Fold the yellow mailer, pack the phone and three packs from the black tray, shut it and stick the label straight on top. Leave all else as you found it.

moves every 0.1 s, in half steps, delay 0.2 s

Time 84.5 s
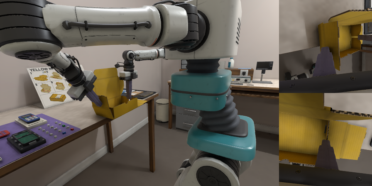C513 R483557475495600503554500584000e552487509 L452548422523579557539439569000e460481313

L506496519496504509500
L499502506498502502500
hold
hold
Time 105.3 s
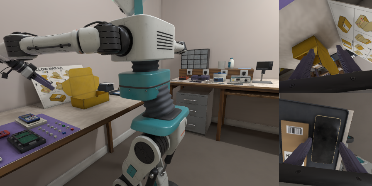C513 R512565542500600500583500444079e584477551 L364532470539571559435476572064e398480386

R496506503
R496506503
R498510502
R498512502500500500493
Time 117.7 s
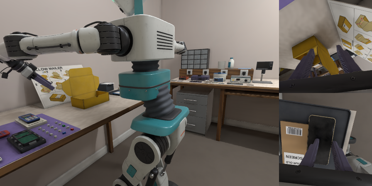C513 R511566542498600502583502444031e584477551 L364532470539571559435476572064e398480386

R502510498497500496500
R502510498
R502510500497500496500
hold
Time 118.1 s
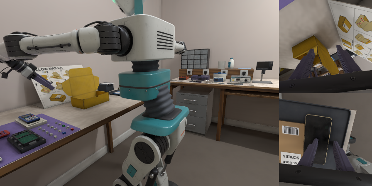C513 R511566542499600501583502444054e584477551 L364532470539571559435476572064e398480386

hold
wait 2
R506510499
R511510496
R517510492
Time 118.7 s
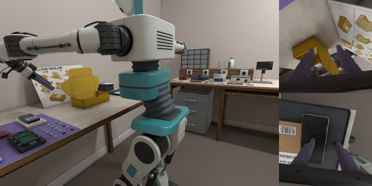C513 R511566542499600501583501444060e583477551 L364532470539571559435476572064e398480386

R520508490497500496500
R514510491
R509508494
R507500494
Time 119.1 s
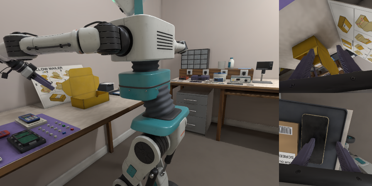C513 R513566541498600501583502444061e586477550 L364532470539571559435476572064e398480386

R505488497
R502484500
R500492500500500498521
R495496503
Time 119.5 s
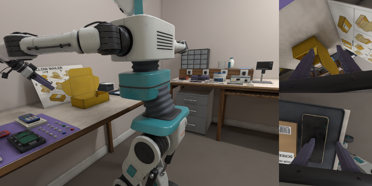C513 R514564540500600500583500444061e586476549 L364532470539571559435476572064e398480386

R488494509500500500500
R489496508
R495498503
hold
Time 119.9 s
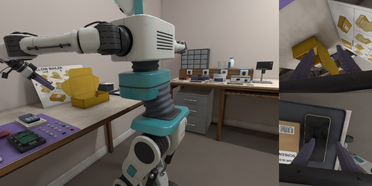C513 R513563541500600500583500444071e585477550 L364532470539571559435476572064e398480386

hold
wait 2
R484506513
R470508525
R477506517
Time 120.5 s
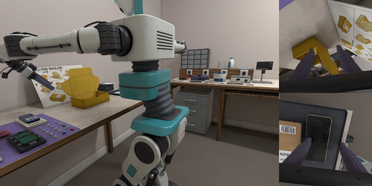C513 R512563542500600500583500444082e585477550 L364532470539571559435476572064e398480386

R491502506
R500508502
R500514500
R500518500
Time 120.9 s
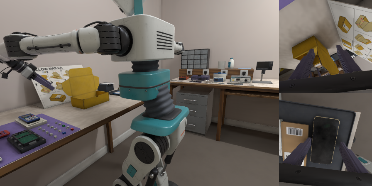C513 R508564545500600500583500444082e580478553 L364532470539571559435476572064e398480386

R500516500
R500510500
hold
hold
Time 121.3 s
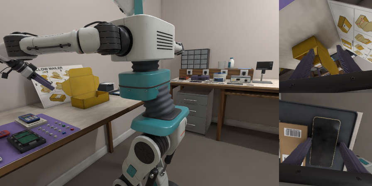C513 R508567545500600500583500444082e580479553 L364532470539571559435476572064e398480386

R500500498500500500493
hold
R500500500
hold
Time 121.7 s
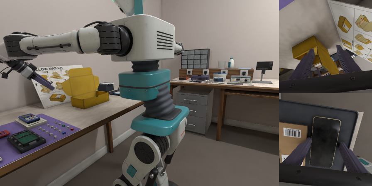C513 R508568545500600500583500444082e580479553 L364532470539571559435476572064e398480386

hold
R500500500500500500493
hold
R500500500500500500493
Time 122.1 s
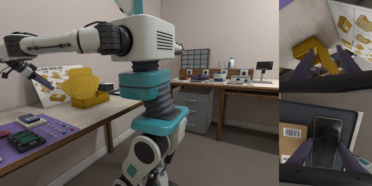C513 R508568545500600500583500444071e580479553 L364532470539571559435476572064e398480386

hold
R500500500500500500493
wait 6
R502478498
R499450496
R485420497
R465404497500500500500
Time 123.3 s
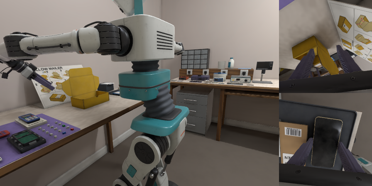C513 R508564545500600500583500444071e580479553 L364532470539571559435476572064e398480386

R429424492500500502500
R396456491
R379476490502498502500e370514543
R375480489503498504500e374506530
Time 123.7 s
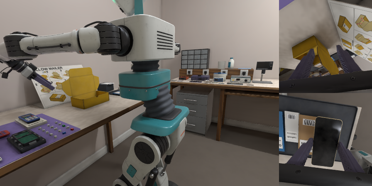C513 R497547543499600500583501444071e574479556 L364532470539571559435476572064e398480386

R377480489503500505500e379498517
R379482487503500505500e380502505
R381484476e380502494
R386488461501500504500e382498484
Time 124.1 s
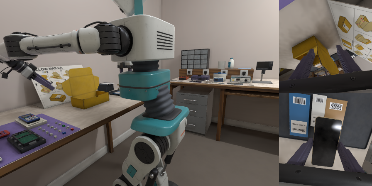C513 R469543541498600502583503445071e545480563 L364532470539571559435476572064e398480385

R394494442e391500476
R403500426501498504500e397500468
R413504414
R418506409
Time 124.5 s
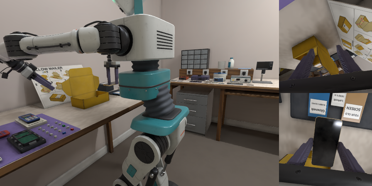C513 R445541530497600502583504445071e518481560 L364532470539571559435476572064e398480386

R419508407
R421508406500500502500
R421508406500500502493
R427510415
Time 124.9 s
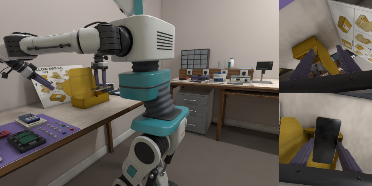C513 R426542510497600503584504445064e496481548 L364532470539571559435476572064e398480385

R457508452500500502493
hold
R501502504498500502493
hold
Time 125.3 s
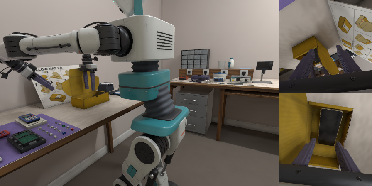C513 R414544495496600504583505445057e480481533 L364532470539571559435476572064e398480385

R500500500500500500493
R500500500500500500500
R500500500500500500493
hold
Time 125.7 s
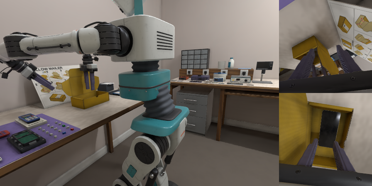C513 R414544496496600503583505445044e481481534 L364532470539571559435476572064e398480386

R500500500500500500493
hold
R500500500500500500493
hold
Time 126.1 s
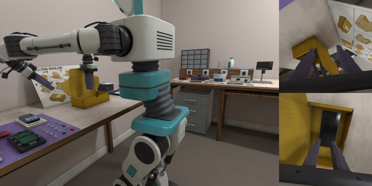C513 R414544496496600503583505445030e480481534 L364532470539571559435476572064e398480386

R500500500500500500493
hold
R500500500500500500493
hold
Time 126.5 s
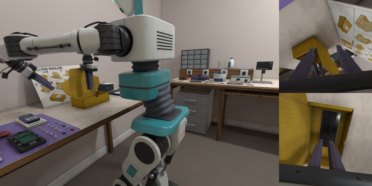C513 R414544496496600503583505445016e481481534 L364532470539571559435476572064e398480386

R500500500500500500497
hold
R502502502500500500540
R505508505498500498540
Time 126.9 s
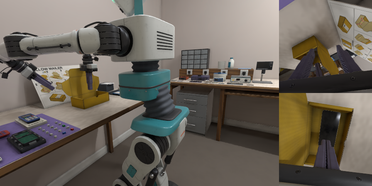C513 R414544496496600503583505445001e481481534 L364532470539571559435476572064e398480386

R508512509497500496540
R508512511497500496540
R508512511497500496540
R508512511497498496540
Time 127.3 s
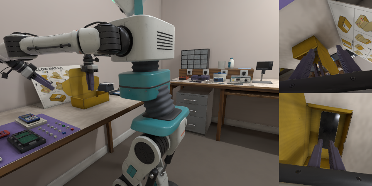C513 R415545497497600502584503445028e481482535 L364532470539571559435476572064e398480386

R508512509499498496500
R508512509499500496500
R508518507497500496500
R505532503
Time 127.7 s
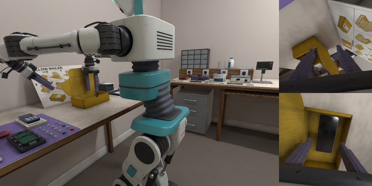C513 R417548499500600500584500446079e483483536 L364532470539571559435476572064e398480386

R500542500
R500544500
R500544500
R500544500
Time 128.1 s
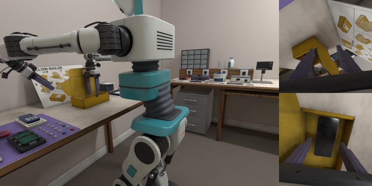C513 R418556500501600499584498446079e483487536 L364532470539571559435476572064e398480386

R500538500
R500526500
R500518500
R500516500
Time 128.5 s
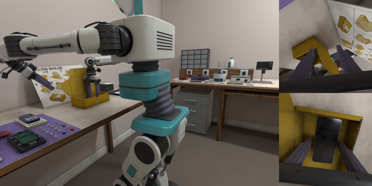C513 R418564500501600499584498446079e484491536 L364532470539571559435476572064e398480386

R500512500
R500506500
hold
R500500500500500500493
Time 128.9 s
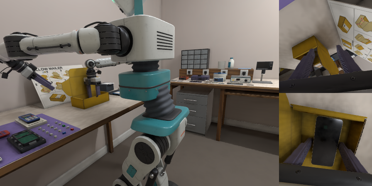C513 R418567500501600499584498446079e484493535 L364532470539571559435476572064e398480386

hold
hold
R500500500500500500493
R500500500500500500493
hold
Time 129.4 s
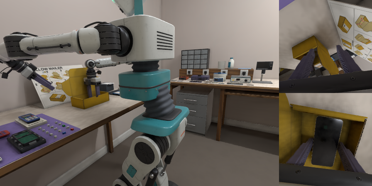C513 R418568500501600499584498446072e484493535 L364532470539571559435476572064e398480386

hold
R500500500500500500493
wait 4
R493496495502500502500
R486492491
R481492486503500504500
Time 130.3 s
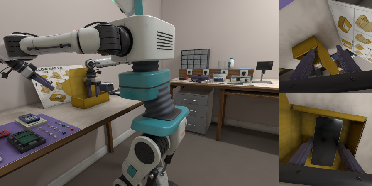C513 R418568500501600499584498446071e484493535 L364532470539571559435476572064e398480386

R480496484503500505500
R483500485503500505500
R488504490
R495504495500500502500
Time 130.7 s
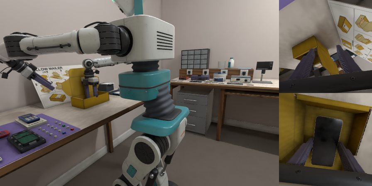C513 R414567497499600501584502446071e481493532 L364532470539571559435476572064e398480386

R500502500500500502510
R500502502
hold
hold
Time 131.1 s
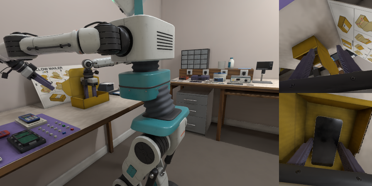C513 R413567496497600502584504446071e480493531 L364532470539571559435476572064e398480386

R500502500
hold
hold
hold
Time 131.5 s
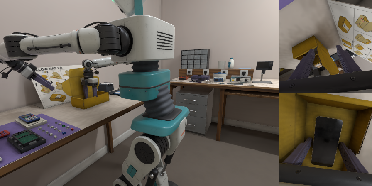C513 R413567496497600502584504446081e480493531 L364532470539571559435476572064e398480386

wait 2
R500460500
R500420500
R500406502
R508414507
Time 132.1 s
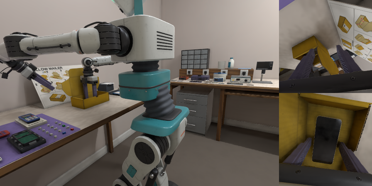C513 R413561496497600502584504446081e480491531 L364532470539571559435476572064e398480386

R530436535
R554460564
R570480581
R575492586
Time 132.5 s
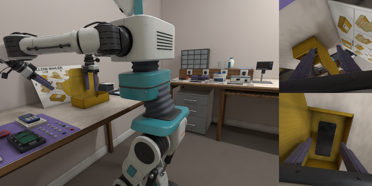C513 R417545501497600502584504446081e483482536 L364532470539571559435476572064e398480386

R578496588
R578496588
R576500590
R571504594499500496507
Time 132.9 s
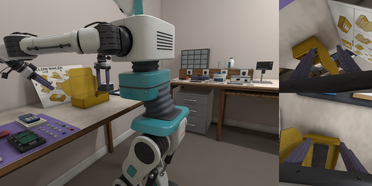C513 R434542521496600502584505446081e501481552 L364532470539571559435476572064e398480386

R557514598
R542526602499500496500
R526540605499500494500
R512544598499502494500
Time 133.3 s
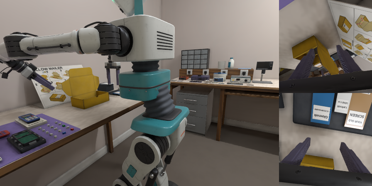C513 R448544542497600501584503446088e521482560 L364532470539571559435476572064e398480386

R506528560500502498500
R502510520
hold
hold
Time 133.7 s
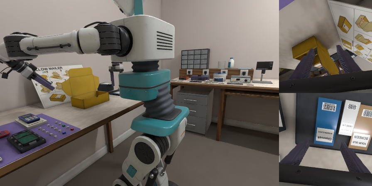C513 R451551559500600500584500445088e526484562 L364532470539571559435476572064e398480385

hold
hold
R498524500
R498550500
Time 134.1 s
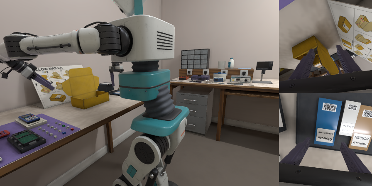C513 R451551559500600500584500445088e526484562 L364532470539571559435476572064e398480386

R498560502
R496554503
R498538502
R500522502
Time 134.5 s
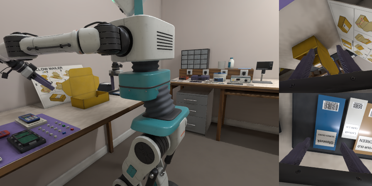C513 R451562559500600500584500445088e526488561 L364532470539571559435476572064e398480386

R500514500
R500512500
R500508500
hold
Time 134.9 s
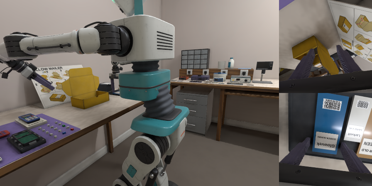C513 R450567559500600500584500445088e525490561 L364532470539571559435476572064e398480386

hold
R500500500500500500493
hold
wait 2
R500500500500500500493
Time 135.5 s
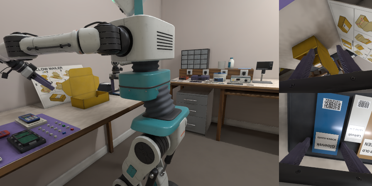C513 R450568559500600500584500445088e525491560 L364532470539571559435476572064e398480386

hold
R500500500500500500493
hold
hold
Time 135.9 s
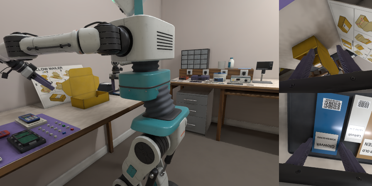C513 R450568559500600500584500445074e525491560 L364532470539571559435476572064e398480386

hold
R500500500500500500493
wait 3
R500480500
R502456498
R500424492
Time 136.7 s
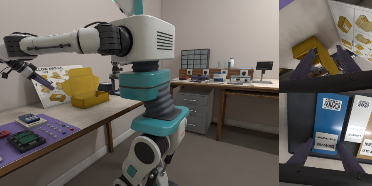C513 R451567559500600500584500445072e525491560 L364532470539571559435476572064e398480386

R500404482
R500412451502500502500
R497434419503498504500
R484456403503498505500e473478496
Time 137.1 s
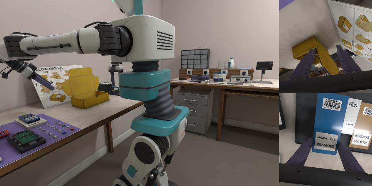C513 R450550556499600501583501445072e526485561 L364532470539571559435476572064e398480386

R467474399
R449490402
R437500405
R432504410500500502500
